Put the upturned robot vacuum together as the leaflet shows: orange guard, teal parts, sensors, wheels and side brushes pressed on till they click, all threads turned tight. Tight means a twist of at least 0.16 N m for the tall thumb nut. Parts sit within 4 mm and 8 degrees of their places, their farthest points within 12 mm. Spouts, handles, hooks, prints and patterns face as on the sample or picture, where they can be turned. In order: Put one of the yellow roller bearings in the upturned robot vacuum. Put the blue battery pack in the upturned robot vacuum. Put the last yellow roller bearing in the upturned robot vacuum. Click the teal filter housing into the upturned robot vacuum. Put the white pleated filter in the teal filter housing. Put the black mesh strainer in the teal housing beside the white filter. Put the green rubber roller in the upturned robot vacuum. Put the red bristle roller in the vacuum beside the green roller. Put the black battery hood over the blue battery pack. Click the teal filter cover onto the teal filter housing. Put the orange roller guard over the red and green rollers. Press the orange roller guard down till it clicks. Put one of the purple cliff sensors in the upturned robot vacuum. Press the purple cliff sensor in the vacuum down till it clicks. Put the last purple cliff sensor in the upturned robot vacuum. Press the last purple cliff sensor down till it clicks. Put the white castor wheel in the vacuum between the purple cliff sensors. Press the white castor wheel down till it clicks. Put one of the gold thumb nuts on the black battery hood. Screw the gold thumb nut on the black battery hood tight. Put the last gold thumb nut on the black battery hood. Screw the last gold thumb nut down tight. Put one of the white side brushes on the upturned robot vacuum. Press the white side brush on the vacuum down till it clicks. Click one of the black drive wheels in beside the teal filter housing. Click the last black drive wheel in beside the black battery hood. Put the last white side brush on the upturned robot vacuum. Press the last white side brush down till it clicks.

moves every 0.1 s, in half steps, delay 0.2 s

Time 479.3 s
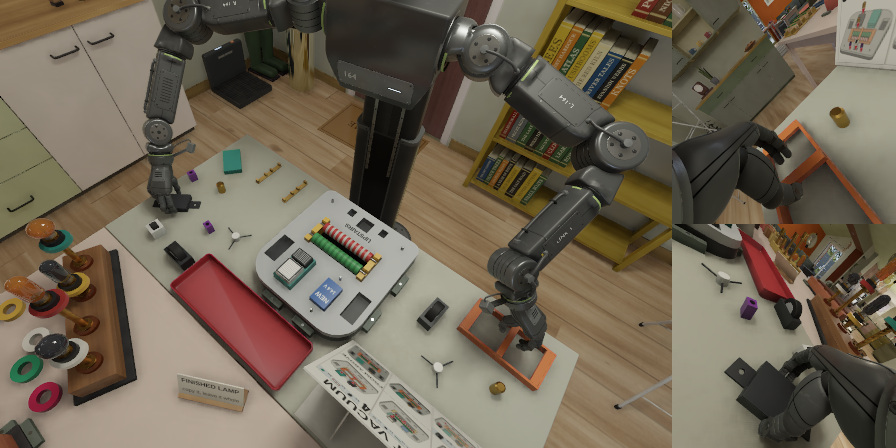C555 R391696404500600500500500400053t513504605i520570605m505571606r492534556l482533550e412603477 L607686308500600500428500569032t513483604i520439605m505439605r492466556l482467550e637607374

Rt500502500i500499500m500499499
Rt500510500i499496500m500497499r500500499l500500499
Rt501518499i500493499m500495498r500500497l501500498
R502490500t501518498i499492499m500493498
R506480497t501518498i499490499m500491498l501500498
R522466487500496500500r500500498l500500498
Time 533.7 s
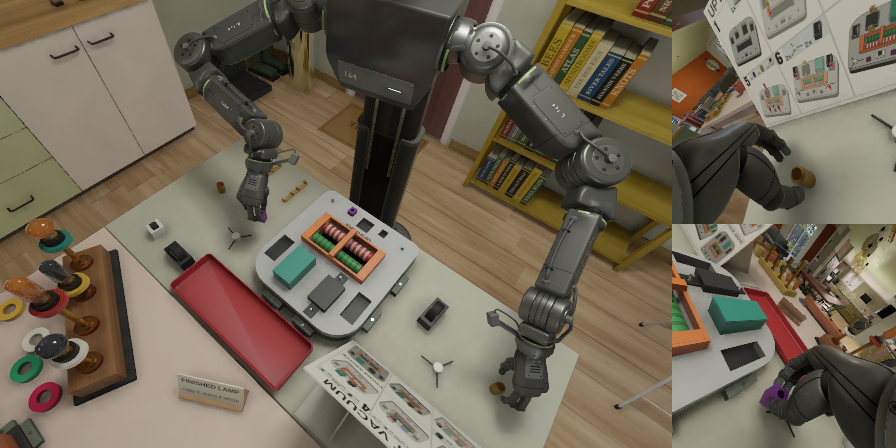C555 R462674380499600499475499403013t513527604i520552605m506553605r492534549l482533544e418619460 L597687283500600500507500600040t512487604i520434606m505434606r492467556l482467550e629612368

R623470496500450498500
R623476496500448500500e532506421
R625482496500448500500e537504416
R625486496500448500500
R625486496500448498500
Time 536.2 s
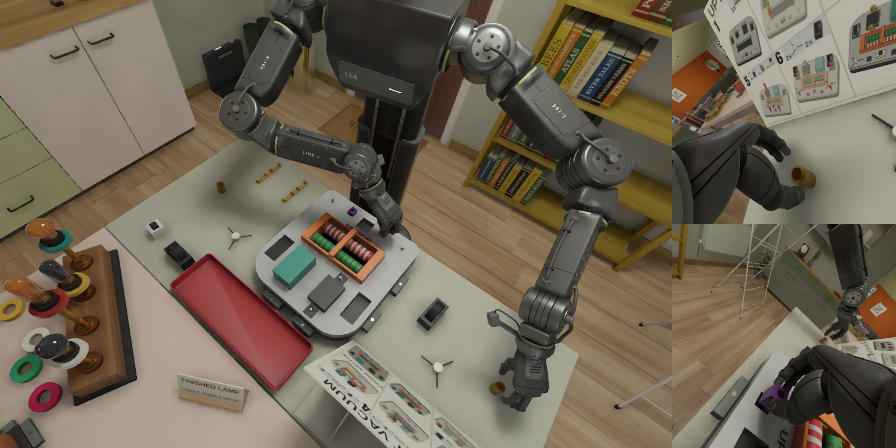C555 R540678376502600500577499436013t513527604i520552605m506553605r492536547l482535543e451628417 L597687283500600500507500600040t512487604i520434606m505434606r492467556l482467550e629612368

R498514502
R500514502
R500514502
R499512504
R499512504
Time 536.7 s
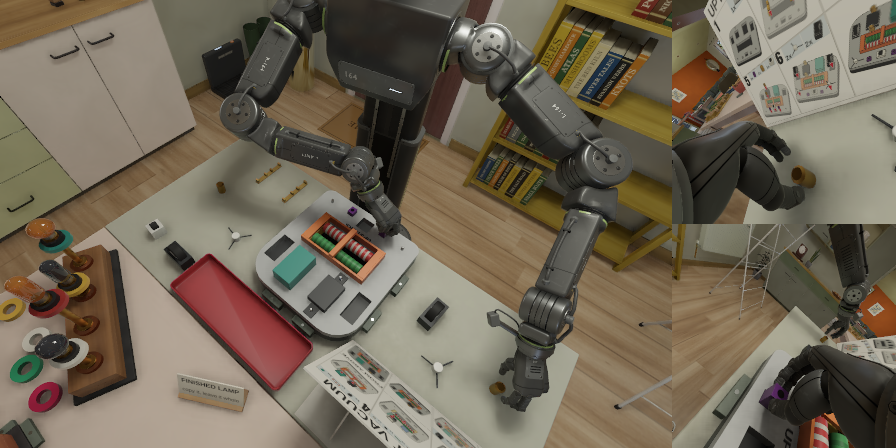C555 R540681376503600500577498436013t513527604i520552605m506553605r492536547l482535543e451630418 L597687283500600500507500600040t512487604i520434606m505434606r492467556l482467550e629612368

R498512502
R500514502
R500510502
hold
hold
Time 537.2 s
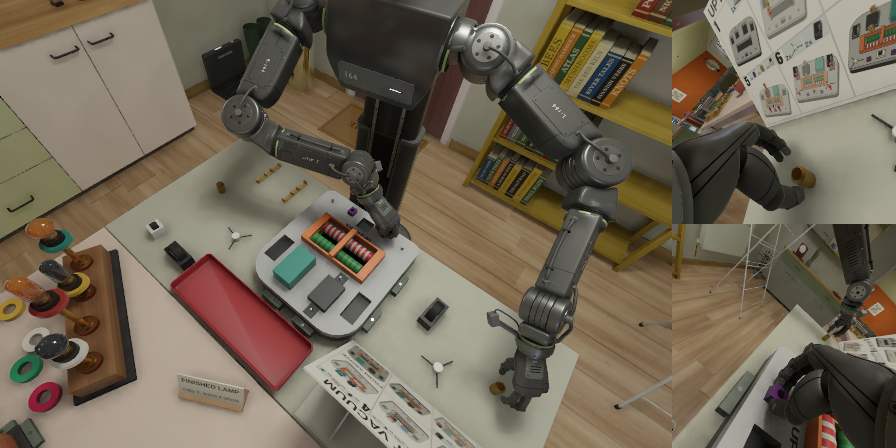C555 R540684376503600500577498436013t513527604i520552605m506553605r492536547l482535543e452631419 L597687283500600500507500600040t512487604i520434606m505434606r492467556l482467550e629612368

Rt502511497m499494498
R498498502t501505499i500497499m500497499
Rt500499500i500501500m500501500
hold
R500494502500498502500t500499500i500502500m500502500
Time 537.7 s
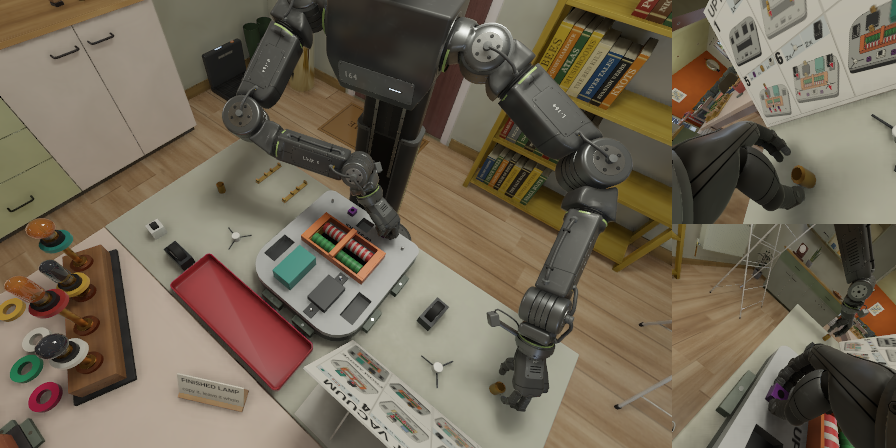C555 R540685376503600499577498436014t513526604i520552605m505552605r492536547l482535543e452631419 L597687283500600500507500600040t512487604i520434606m505434606r492467556l482467550e629612368

R501490504501496506500t500498500i500502500m500502500
R501478504i500502500m500502500
R502470502i500502500
R513476490t500499500m500501500r500498502l500499503
R524488483t500499500i500501500m500501500r500498505
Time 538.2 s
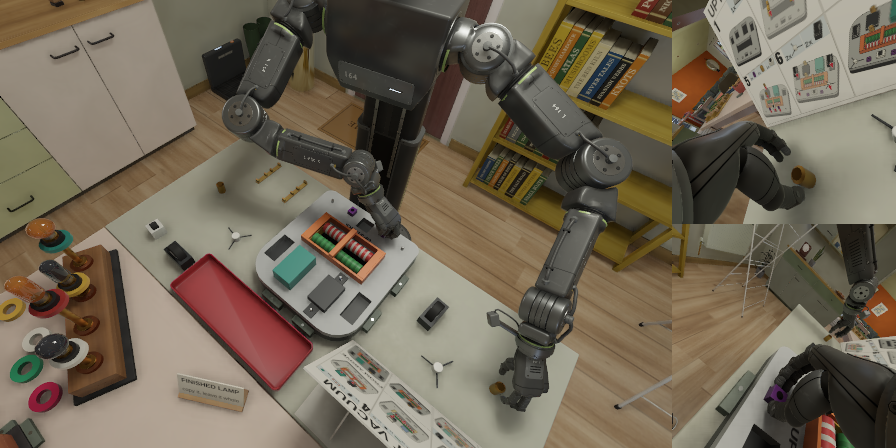C555 R540683376500600500578500437019t513523604i520555605m506555605r492536547l482535543e452630417 L597687283500600500507500600040t512487604i520434606m505434606r492467556l482467550e629612368

R522502483r500499504l500499505e526496480
R511512491t500499500r500500503e517500490
R502520498r500500502l501499503e508504499
R498524502l501499502
R497528504r500500502l500500501
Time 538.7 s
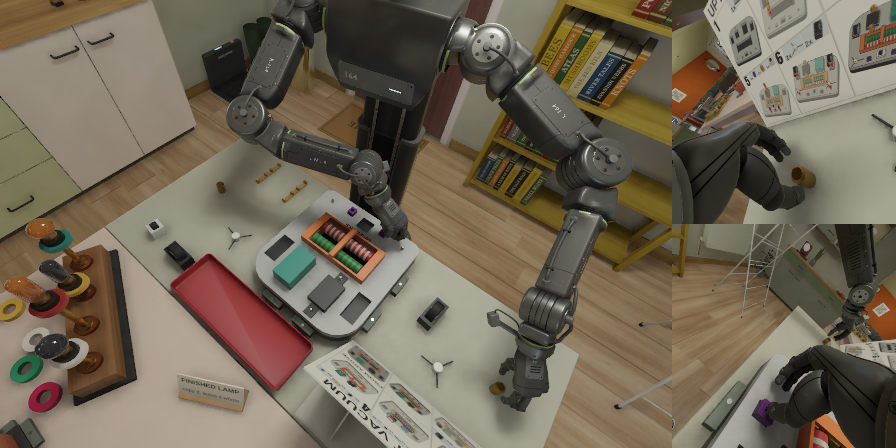C555 R544681373500600500578500437022t513522604i520557605m506557605r492534551l482533548e455629414 L597688283500600500507500600040t512487604i520434606m505434606r492467556l482467550e629612368

R498532502l500500501
R498532500t499498501r500500502
R498528500
R496514501t500497502
R496498501
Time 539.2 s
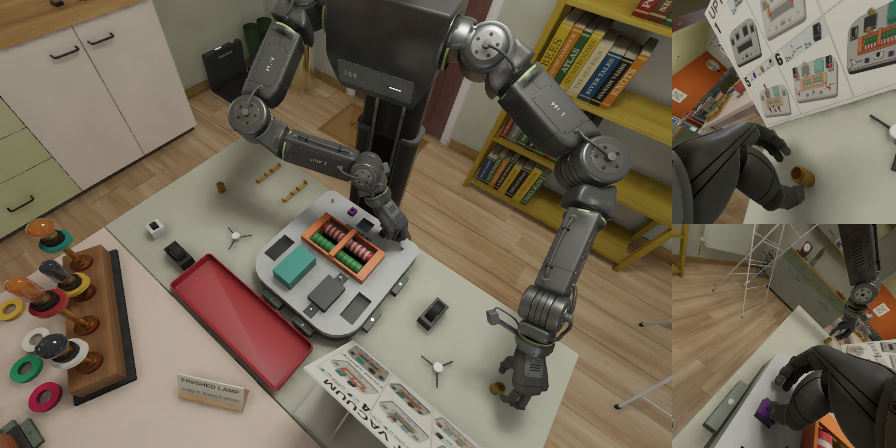C555 R544683374500600500578500437021t513523603i520557605m506557605r492534554l482533550e456629414 L597687284500600500507500600040t512487604i520434606m505434606r492467556l482467550e629612368

R496486501
R496476503t499497502
R499476506
Rt500501500
Rt500502499
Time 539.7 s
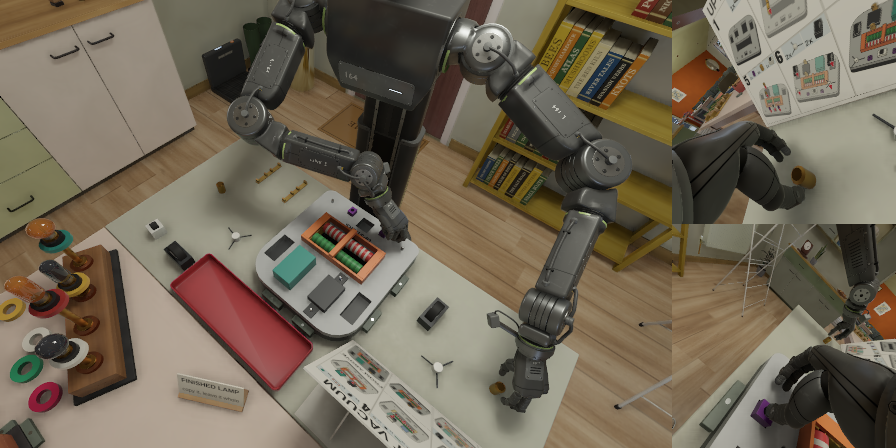C555 R544681373499600501578501437024t513520605i520557605m506557605r492534555l482533550e456628414 L597688283500600500507500600040t512487604i520434606m505434606r492467556l482467550e629612368

Rr500500501
hold
R498498502t500498500i500502500m500502500
R496490503t500492500i500508500m500508500
R490482503498502500500t500487500i500513500m500513500
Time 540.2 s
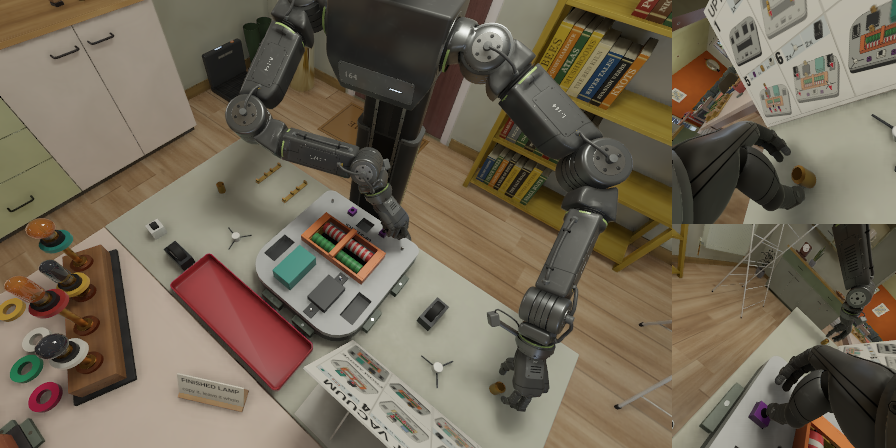C555 R544679373500600500578500437023t512522605i520557605m506557605r492534555l482533550e455628414 L597687283500600500507500600040t512487604i520434606m505434606r492467556l482467550e629612368

R470476504498508500500t500487500i500513500m500513500
R444472505500516500500i500509500m500509500
R412470505500524500500
R388468507500532500500e419478547
R374472506500536500500
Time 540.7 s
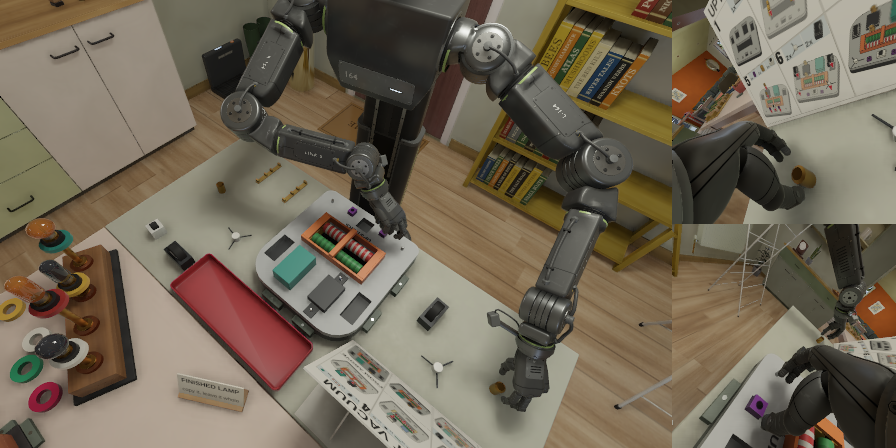C555 R540676373500600499575500434050t512508605i520571605m506571605r492534556l482533550e451627415 L597687283500600500507500600040t512487604i520434606m505434606r492467556l482467550e629612368

R368478507500538500500
R366488508500538500500
R364496508500538502500
R364504508502538502500
R364508508500538502500e442476582
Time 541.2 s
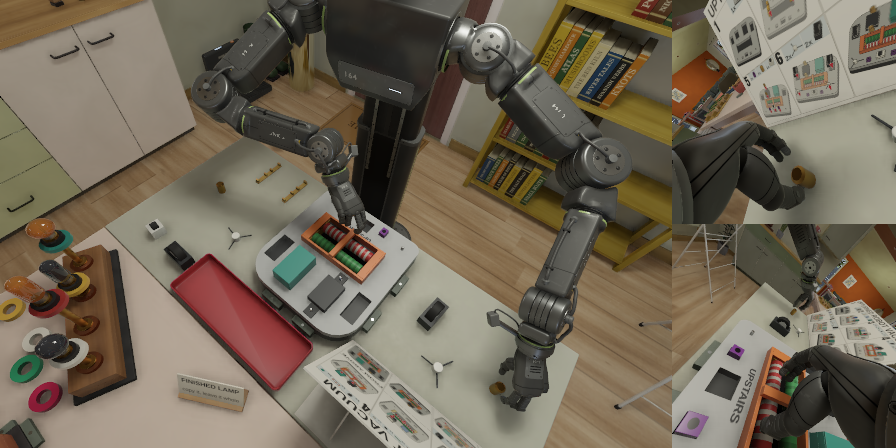C555 R513670374500600499556499417053t512507605i520572605m506572605r492534556l482533550e433623429 L597687283500600500507500600040t512487604i520434606m505434606r492467556l482467550e629612368

R364510508500538500500
R364512510500538500500
R364512510500538500500
R364512508500538502500
R366512508500538502500
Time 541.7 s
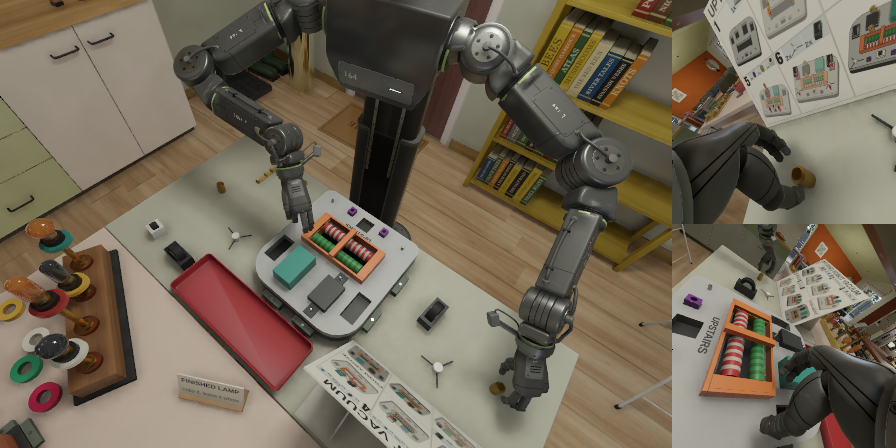C555 R484672375500600500530500405053t512507605i520572605m506572605r492534556l482533550e420618448 L597687283500600500507500600040t512487604i520434606m505434606r492467556l482467550e629612368

R364512508500540502500
R366512508500538500500e483474553
R364512508500538500500e486474544
R364510508500538500500e489476538
R364512508500538500500e492484533
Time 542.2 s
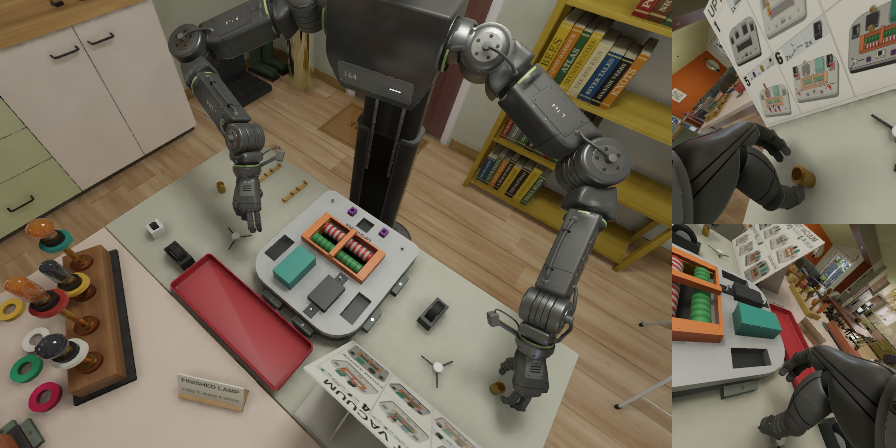C555 R455675377500600500501500400053t512507605i520572605m506572605r492534556l482533550e415613463 L597687283500600500507500600040t512487604i520434606m505434606r492467556l482467550e629612368

R366510508500538502500e495488525
R366512508500538502500e496490519
R366512508498540502500e497492510
R364512508498540502500
R366510508498538502500
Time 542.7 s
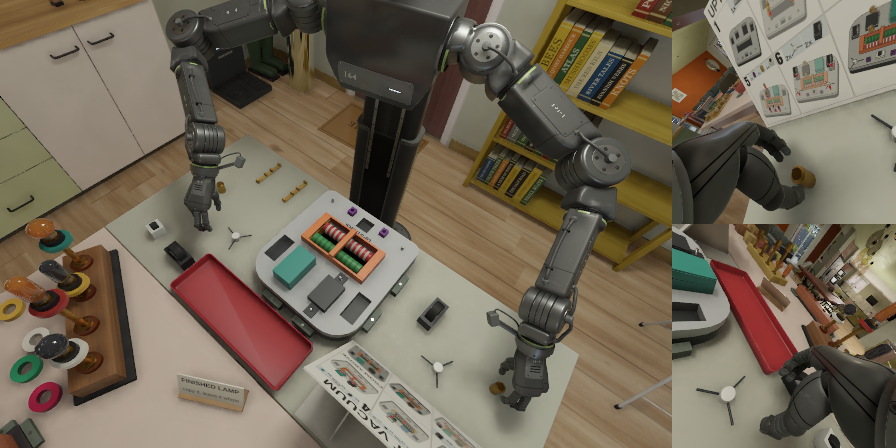C555 R425677378500600501473501404053t512507605i520572605m506572605r492534556l482533550e413609470 L597687283500600500507500600040t512487604i520434606m505434606r492467556l482467550e629612368

R368510507500536502500
R382510505500534500500
R398512505500530500500
R420516504500524502500
R442520504500518502500
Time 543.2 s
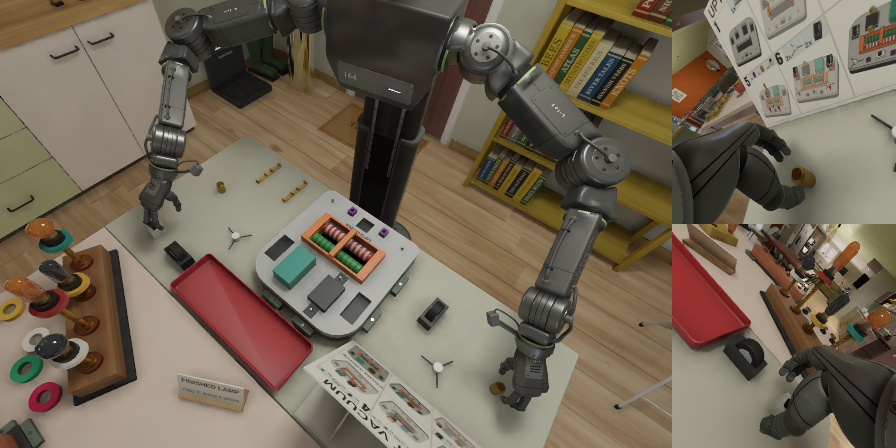C555 R396680379500600500448500415053t512507605i520572605m506572605r492534556l482533550e413609469 L597687283500600500507500600040t512487604i520434606m505434606r492467556l482467550e629612368

R468522502
R486520502
hold
hold
hold
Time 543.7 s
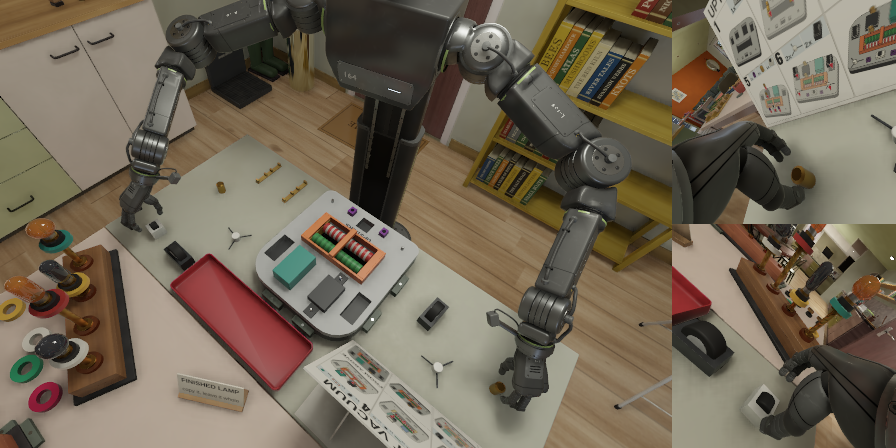C555 R384684379500600500437500422053t512507605i520572605m506572605r492534556l482533550e414611466 L597687283500600500507500600040t512487604i520434606m505434606r492467556l482467550e629612368

hold
hold
hold
R502500500
hold
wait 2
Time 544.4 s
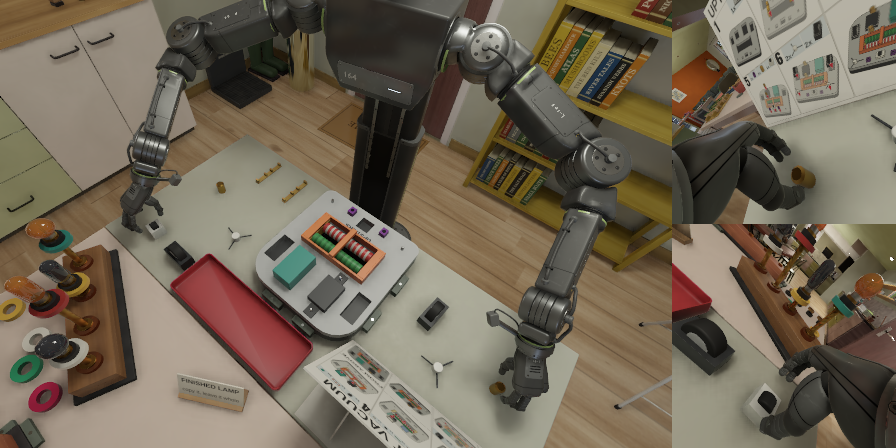C555 R384685379500600500437500422053t512507605i520572605m506572605r492534556l482533550e414612466 L597687283500600500507500600040t512487604i520434606m505434606r492467556l482467550e629612368

R503516504498514500500t500502500i500498500m500497500
R505534505498524500500t500504500i500496500m500495500
R503540506498522502500t500504500i500496500
R503532504500512502500t500504500i500495500m500495500
R500518502t500504500i500495500m500495500
Rt500504500i500495500m500495500
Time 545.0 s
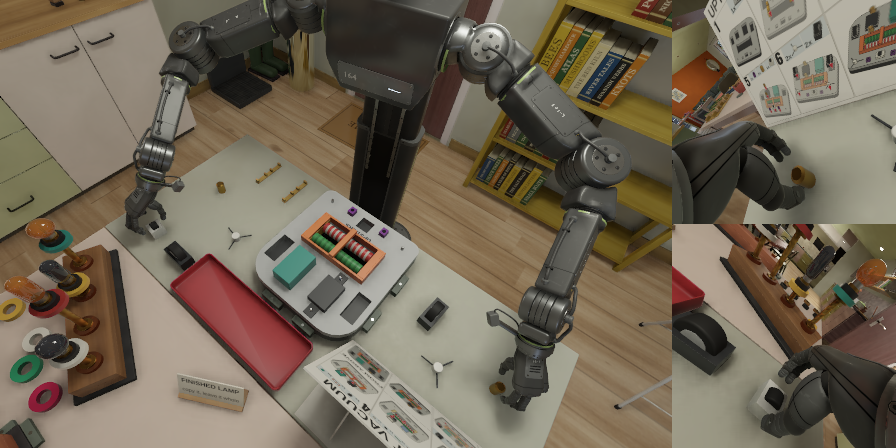C555 R385690379500600500430500429047t512510605i520569605m506568605r492534556l482533550e415615464 L597687283500600500507500600040t512487604i520434606m505434606r492467556l482467550e629612368

Rt500504500i500495500m500495500
Rt500504500i500495500m500495500
Rt500505500i500494500m500495500
Rt500500499i500494500m499500500
Rt500503499i500498499m500499499
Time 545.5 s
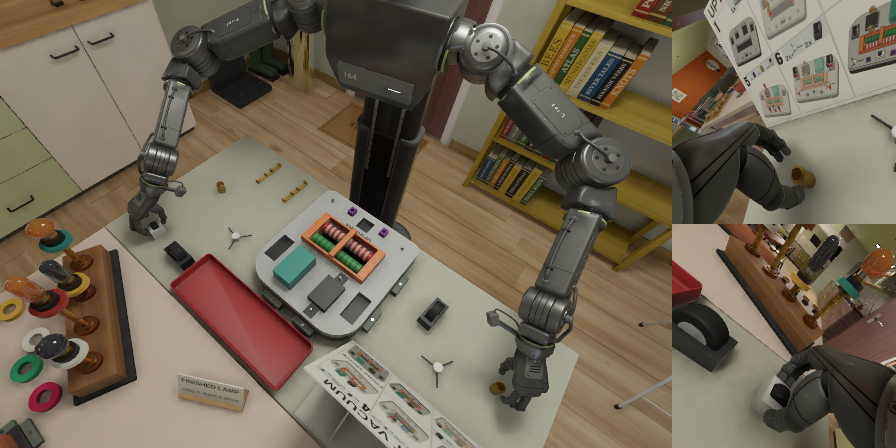C555 R385692380499600500429499430035t513515605i520562606m506562605r492534556l482533550e416616463 L597687283500600500507500600040t512487604i520434606m505434606r492467556l482467550e629612368

R502498502t501511498i499497499m500496499r500500498l500500499
R502490502t502518497i499494498m500493498l501500498
R508480503500498500500t502518496i499492498m500492498r500500497
R527468503500492500500i499491498m499491497l501500498
R551464503500484500500r500500498l501500498e491476521
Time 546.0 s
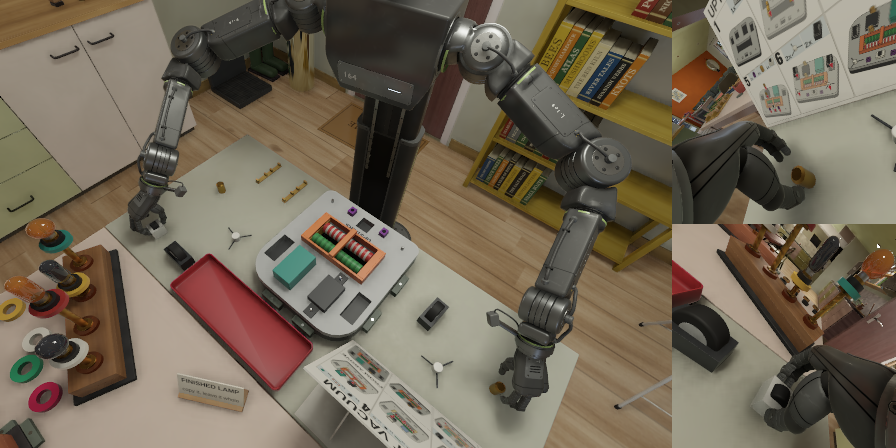C555 R385692379499600500429499430032t513516604i520560605m505560605r492534554l482533549e416616463 L597687283500600500507500600040t512487604i520434606m505434606r492467556l482467550e629612368

R581462505500472498500r500500498
R607462504500464498500r500500498l500500498
R626464506500458498500
R636468504500456500500r499500498l500500498
R640470506500454500500
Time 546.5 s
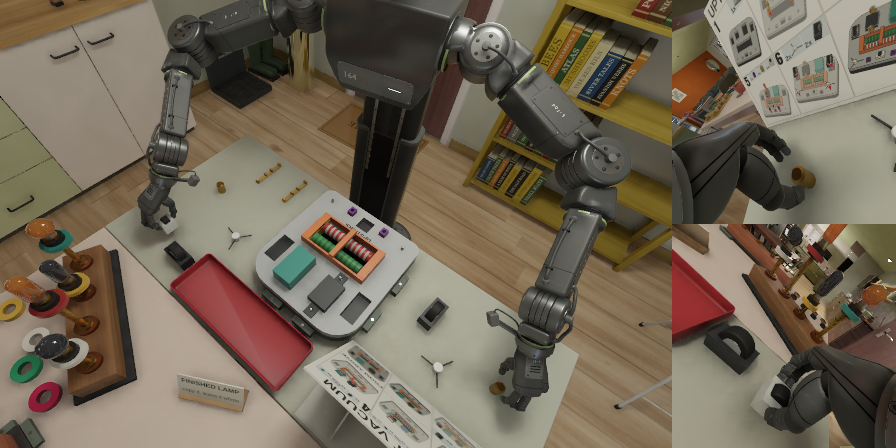C555 R397685380500600500439499421031t513516604i520560605m505560605r492534551l483533546e414611469 L597687283500600500507500600040t512487604i520434606m505434606r492467556l482467550e629612368

R640472504500452498500t501517496r500500498l500501498
R640472504500452498500e499496494
R640474504500452498500e500498484
R640474506500452498500r500501499l500501499e501500478
R642474506502452498500
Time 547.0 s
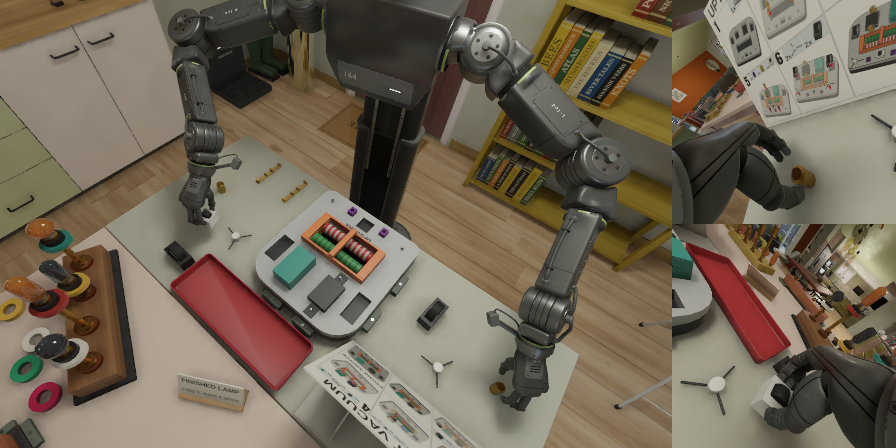C555 R426678380499600499469499405031t513516604i520560605m505560605r492534549l482534544e413610472 L597687283500600500507500600040t512487604i520434606m505434606r492467556l482467550e629612368

R642472506502452498500
R640472504500452500500
R640474504500452500500t500517496r499501499l500501500
R640474504500454498500
R640474506500454498500e518514425
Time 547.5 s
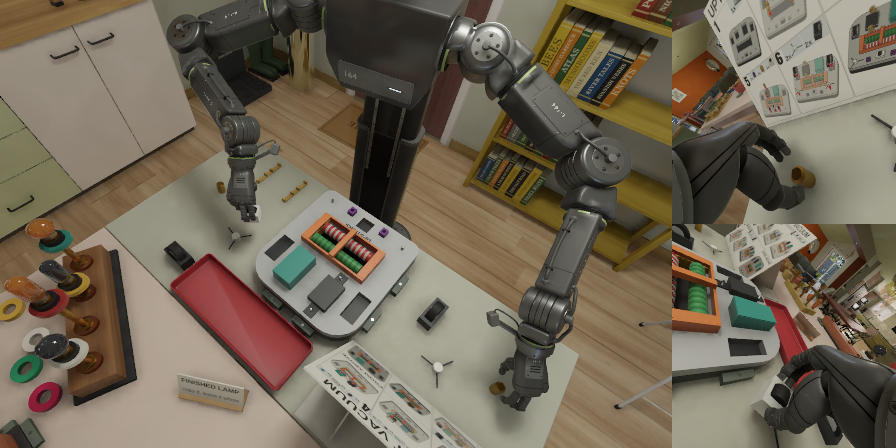C555 R456673381499600500504500400031t513516604i520560605m505560605r492534548l482534543e414612466 L597687283500600500507500600040t512487604i520434606m505434606r492467556l482467550e629612368

R640474506500454498500
R638478506500452500500
R640482506500452498500
R640484506500452498500
R638486506500454498500
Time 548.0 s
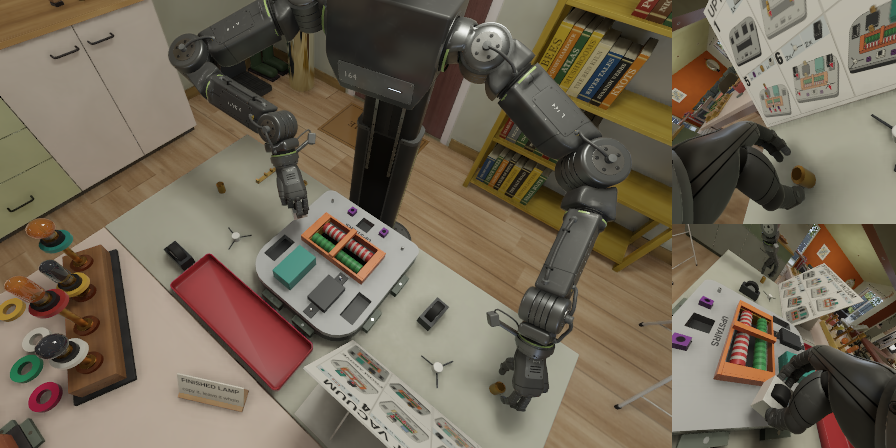C555 R487667382500600500538500407031t512516604i520560605m505560605r491535547l482535543e419616450 L597687283500600500507500600040t512487604i520434606m505434606r492467556l482467550e629612368

R636490504500454500500e565510399
R628498505500456500500e568508406
R605524504500464498500e564518431
R575548504500474498500
R547560504500484498500
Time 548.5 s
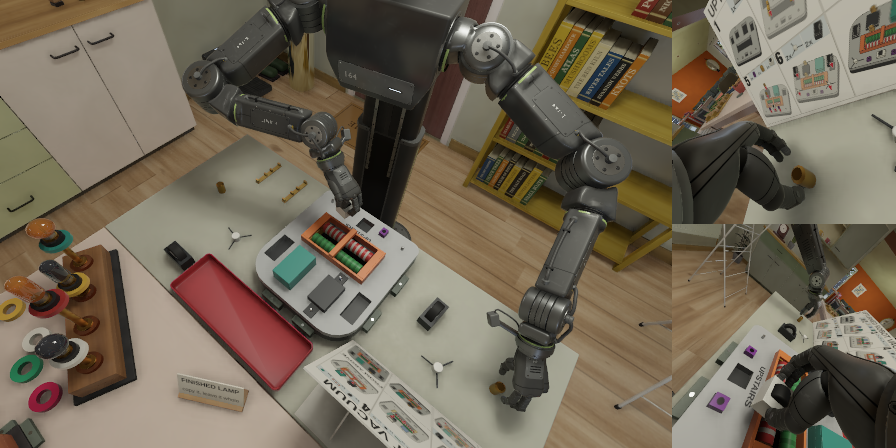C555 R517665382499600500568500426031t512516604i520560605m505560605r491535547l482535543e431619429 L597687283500600500507500600040t512487604i520434606m505434606r492467556l482467550e629612368

R531556506500490498500
R519540504498494498500
R508528503
hold
R498506502500500500500
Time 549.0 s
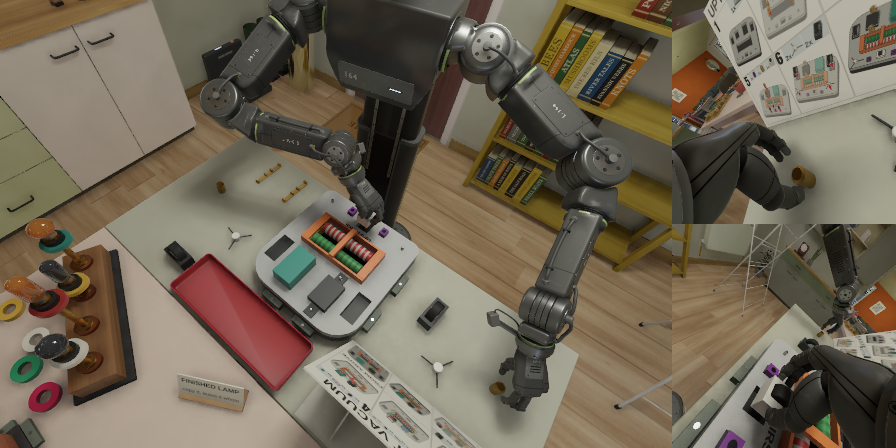C555 R528676383500600500577500436031t512516604i520560605m505560605r491535547l482535543e440626424 L597687283500600500507500600040t512487604i520434606m505434606r492467556l482467550e629612368

R499500504
hold
hold
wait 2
R498498502
hold
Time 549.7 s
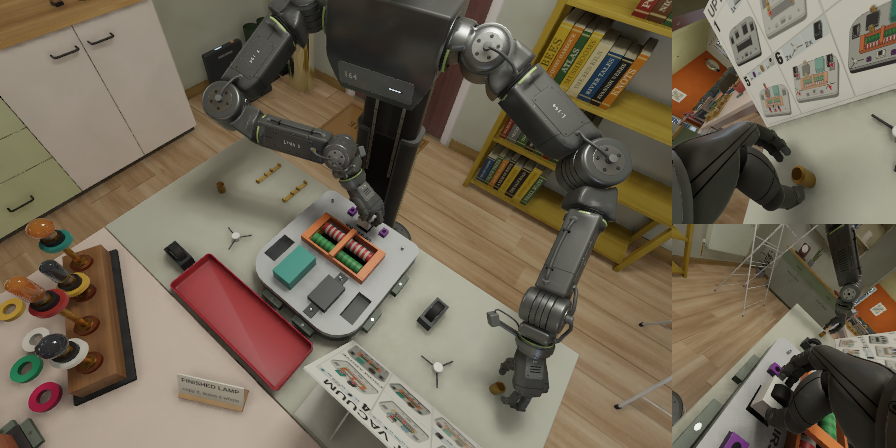C555 R529678382500600500577500437031t512516604i520560605m505560605r491535547l482535543e440627424 L597687283500600500507500600040t512487604i520434606m505434606r492467556l482467550e629612368

hold
R499500504498500500500
R497500504494500499500
R497504506492500499500
R497508504
R498512502
R498514502
R500514502
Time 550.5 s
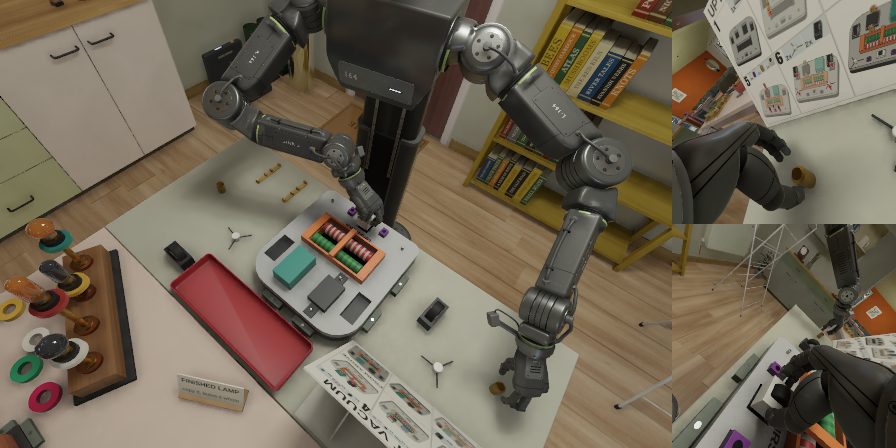C555 R528678383501600496577497437031t512516604i520560605m505560605r491535547l482535543e440628426 L597687283500600500507500600040t512487604i520434606m505434606r492467556l482467550e629612368

R501514504
R499512504
R498512502
R498512502t501516497m500491497r500501500
R498514502
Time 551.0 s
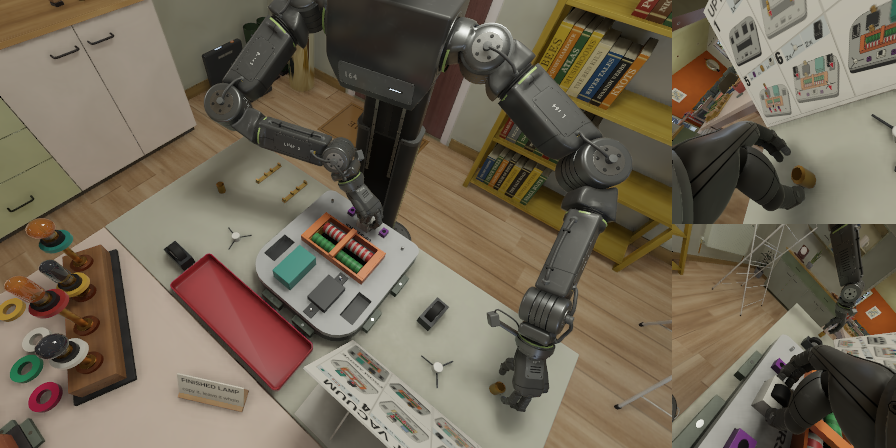C555 R528682383501600496577497437031t512516604i520560605m505560605r491535547l482535543e440629426 L597687283500600500507500600040t512487604i520434606m505434606r492467556l482467550e629612368

R501514504
hold
hold
hold
R498500502t501513498i499493499m500493498
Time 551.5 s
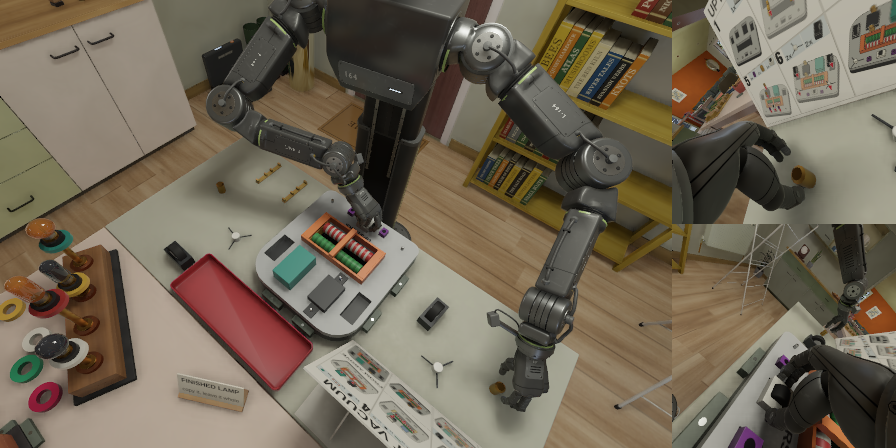C555 R528685383501600496577497437031t512516604i520560605m505560605r491536547l482535543e441631427 L597687283500600500507500600040t512487604i520434606m505434606r492467556l482467550e629612368

Rt501505499i500497499m500497499
R498498502t500499500i500501500m500501500
Rt500499500m500501500
R498494502504500501500t500498500i500502500m500502500
R498488502508500501500t500498500i500502500m500502500
R500468502t500497500i500503500m500503500
